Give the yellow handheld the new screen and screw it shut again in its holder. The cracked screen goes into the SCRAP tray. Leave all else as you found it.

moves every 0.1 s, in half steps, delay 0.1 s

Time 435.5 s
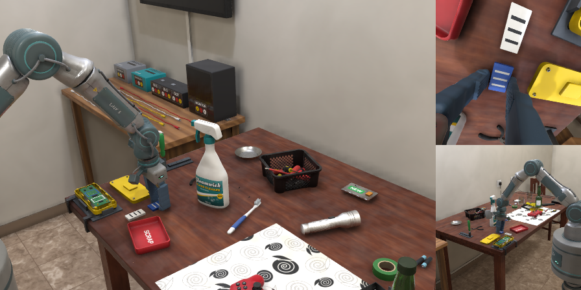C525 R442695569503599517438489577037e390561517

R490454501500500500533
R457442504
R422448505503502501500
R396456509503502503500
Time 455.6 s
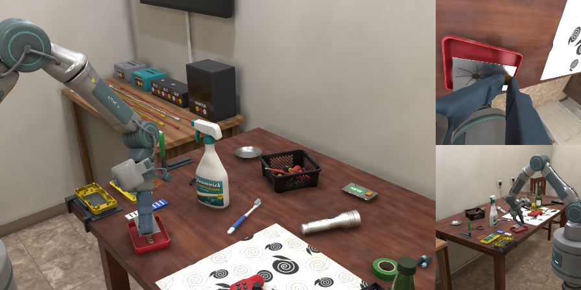C525 R443684513502591458532460414010e389554506

R496512501
R497524503
R497532503
R498528501
R497526497
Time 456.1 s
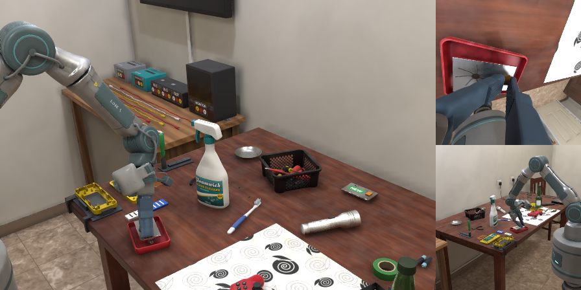C525 R443688514502591458532460414010e391556508

R499524496
R499514498
hold
hold
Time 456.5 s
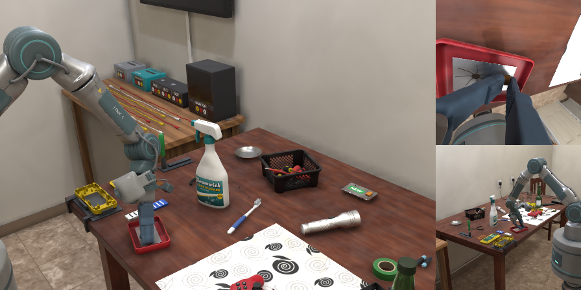C525 R443693513502591458532460414010e393559509

R497500499500500500504
R497498499
hold
hold
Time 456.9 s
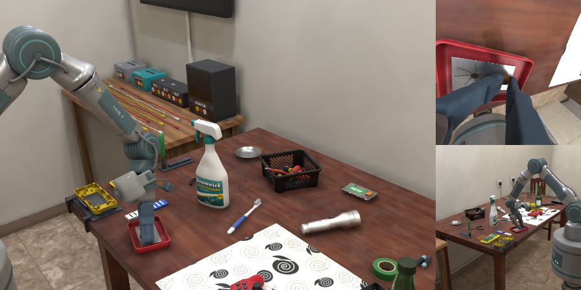C525 R443692514502591458532460414013e393559509

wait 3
R497484497
R496464499
R485438513
R470424531
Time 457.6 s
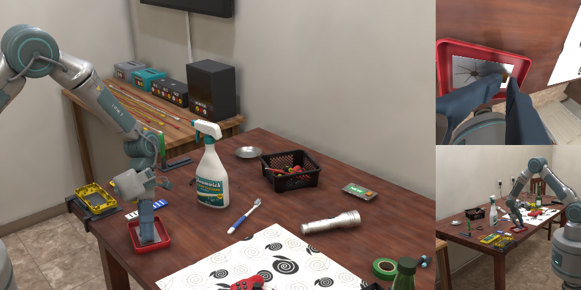C525 R443690514502591458532460414014e392557508

R457422548
R451430556
R457442550
R466456538
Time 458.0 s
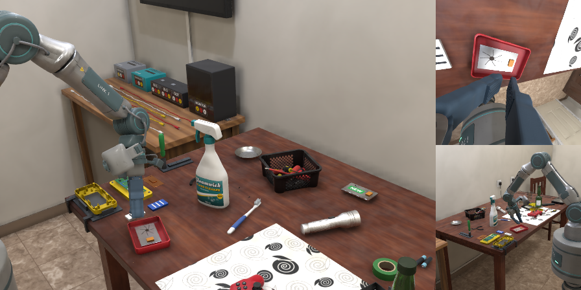C525 R436675522502591458532460414014e381549508

R481474519
R492490507
hold
hold
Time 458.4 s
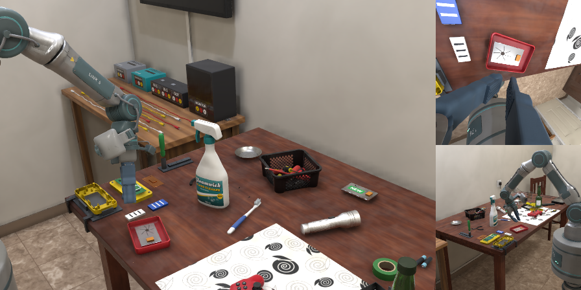C525 R431670528502591458532460414014e377546509

R497498497
R497494497
R497486499e503492501
R497474499e503480501
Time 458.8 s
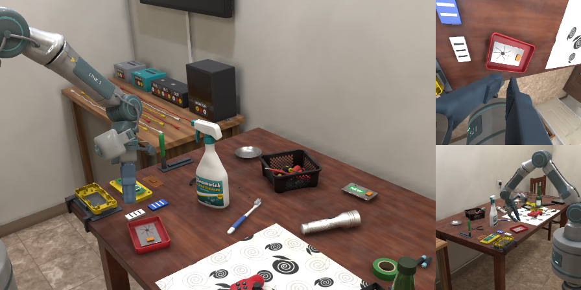C525 R431670528502591458532460414014e377546509

R499462498e503466503
R497454499e503458501
R499444498e500452500
R497442499e499452498
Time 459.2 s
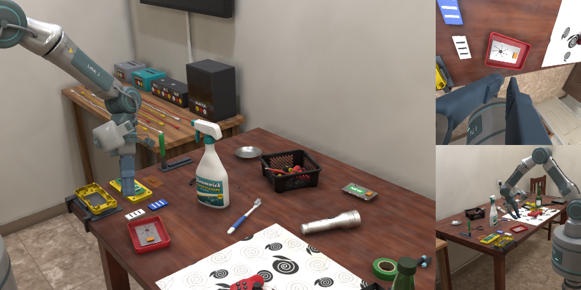C525 R431663528502591458532460414014e377540509

R497444499e499454498
R497452499e503458501
R499456498e503458503
R499454498e505458503
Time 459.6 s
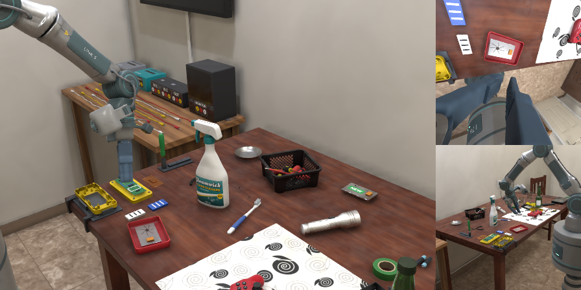C525 R431652528502591458532460414014e376530509

R497452499e503456501
R497452497e503456501
R497452497e503456501
R497450499e503456501
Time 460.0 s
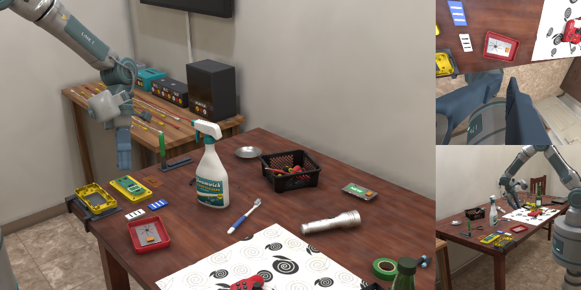C525 R431643528502591458532460414014e376521509

R497452499e503458501
R497454499e503460501
R499456496e503462501
R499458498e503462503
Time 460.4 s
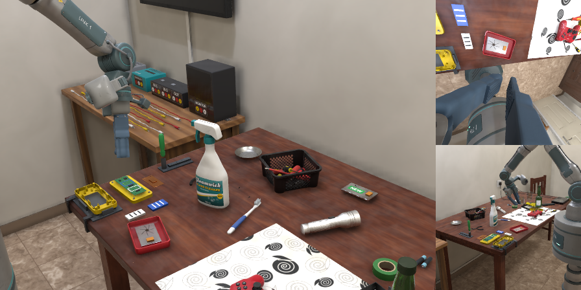C525 R431634528502591458532460414014e376511509

R497456499e503460503
R497458499e503460503
R497464499e506464504
R497478497e508476506
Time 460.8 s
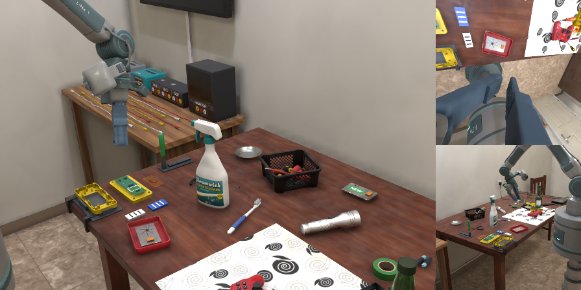C525 R431625528502591458532460414014e376503509

hold
hold
hold
hold
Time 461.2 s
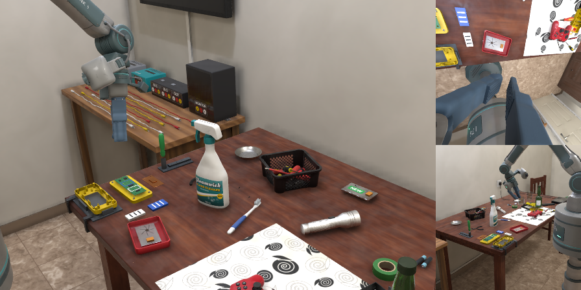C525 R431623528502591458532460414014e377500509

hold
hold
B501497498
B502490494
B505481488
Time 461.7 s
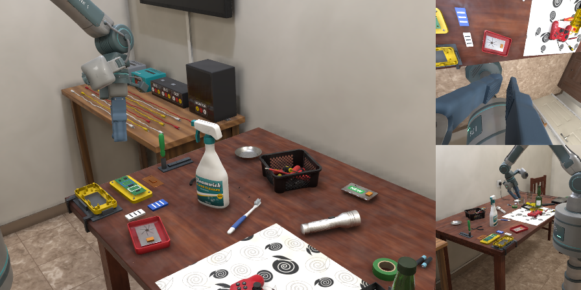C525 R431623528502591458532460414014e378500509

B507471482
B509462475
B511454470
B512447466
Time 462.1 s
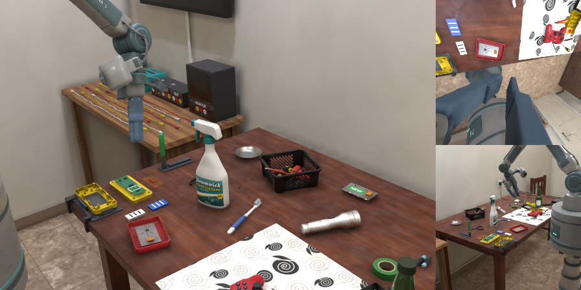C525 R445623525500591458527460413014e391500509

B514440462
B514435458
B515431456
B515429454
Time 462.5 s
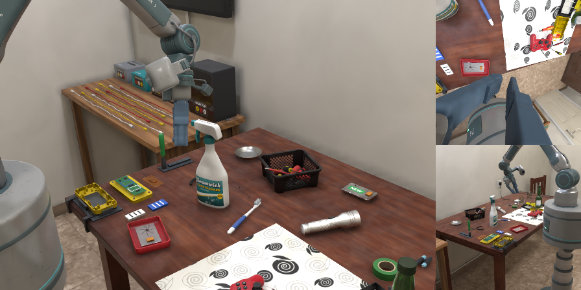C525 R471623516496591458520460411014e419500505

B516427453
R497496499 B516427453
B516428454
B515431456
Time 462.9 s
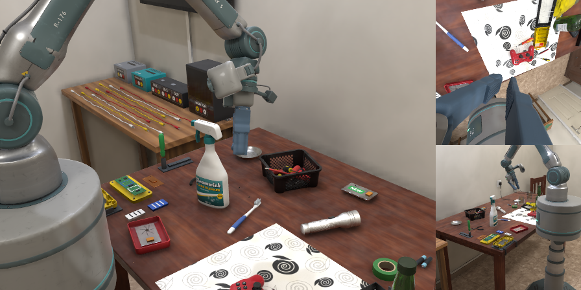C525 R511623498490591459506460409014e454500496

B514435458
B513440462
B512446466
B511453470
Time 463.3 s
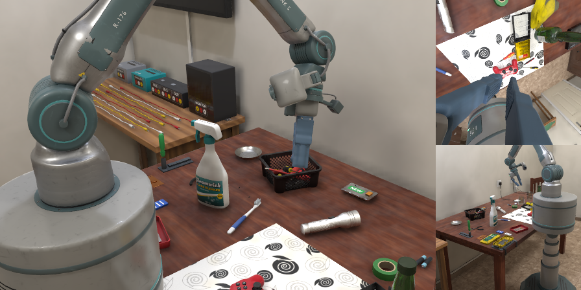C525 R542623479485591461495460409014e485499483

B509462475
B507471481
B505480487
B503489493
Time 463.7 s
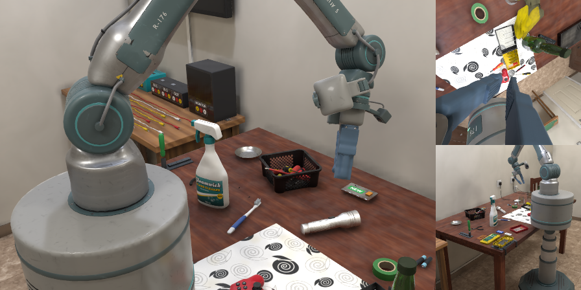C525 R560623466482591462489460409014e502499474

hold
hold
hold
hold
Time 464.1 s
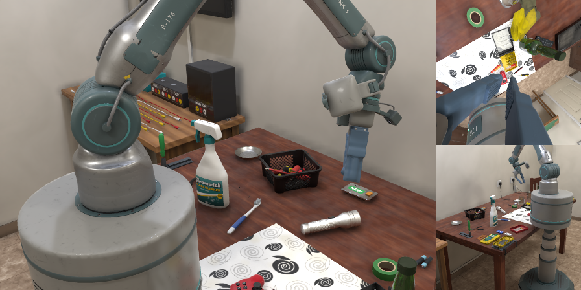C525 R562623464482591462487460409014e505499473

R501502504500498500500
R511514526499492498500
R524528553501484496500
R536542579500478494500
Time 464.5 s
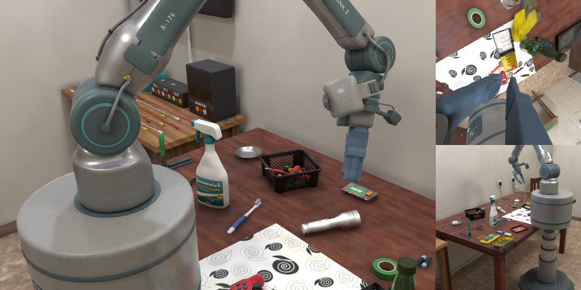C525 R563624466483591462489460409014e506500474

R542548589500474494500
R541552594499472492500
R543552593501472491500
R544552595504472492500
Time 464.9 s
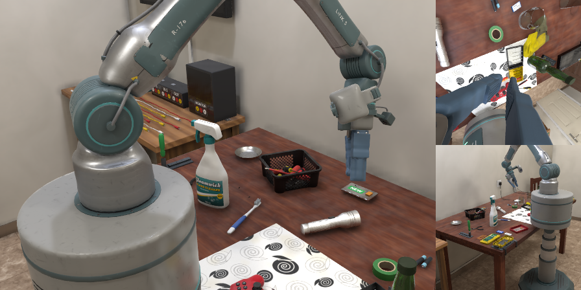C525 R572634483493591459503459409014e512509485

R544552595504472492500
R544552595503472491500
R544552595503472491500
R544552595504472492500
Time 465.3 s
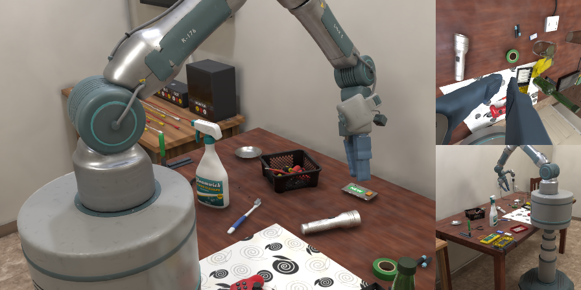C525 R581645502505591460519460411014e516520497

R544552595504472492500
R546552596504472492500
R544552597504472492500
R544552597504472492500
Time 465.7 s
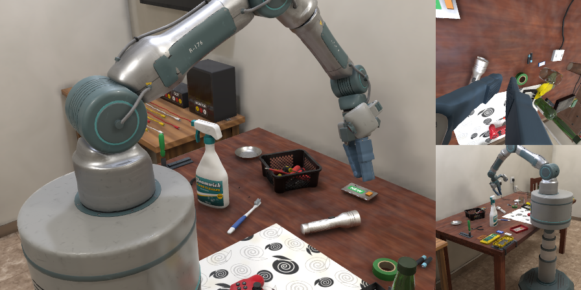C525 R591656522517592463534460415014e519533507

R544550595506472492500
R546550596506470492500
R546550596506470492500
R544552595506472492500
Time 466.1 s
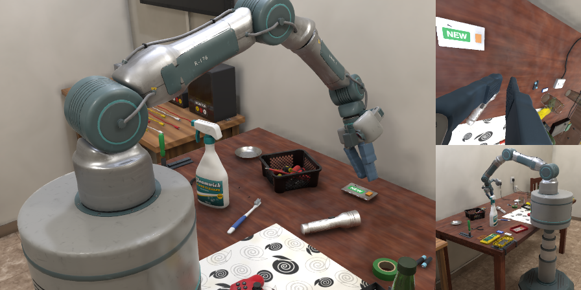C525 R600667541527591469548460422014e521550516

R540552590506474494500
R528554565504480494500
R515550533
R506530511503496497500
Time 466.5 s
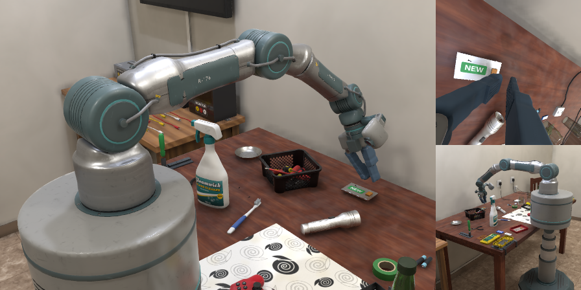C525 R608678559534591477560460431014e521571522

hold
hold
hold
hold
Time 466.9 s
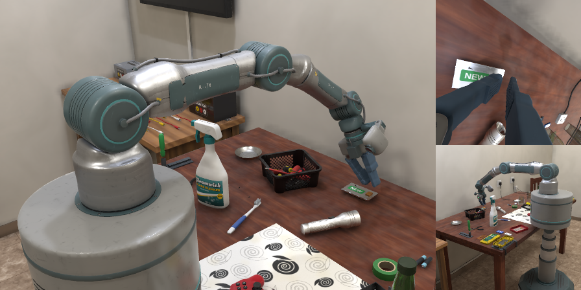C525 R609683560536591478561460431014e521576522

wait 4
R497496497
hold
hold
hold
R494518500
R494540500
